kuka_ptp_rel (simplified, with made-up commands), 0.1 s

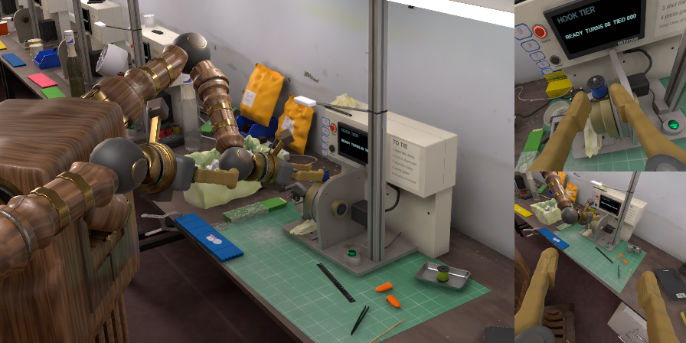R joints 131 64 75 140 122 25 1, 330 -55 433, 23 88 -41, 95 -29 -9, 100. L joints 130 68 15 133 9 89 130, 432 478 195, 67 65 -36, 69 -72 0, 27. Torso joints 323. Camera 636 -1054 881, -19 90 -40, 98 19 -6

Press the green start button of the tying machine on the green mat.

R: PTP_REL {A1 -0.09, A2 0.02, A3 0.03, A4 -0.06, A5 0.09, A6 0.03, A7 -0.15}
L: PTP_REL {A1 -0.67, A2 -1.66, A3 2.21, A4 0.77, A5 3.49, A6 -1.80, A7 -0.36}
L: GRIP(13.7)
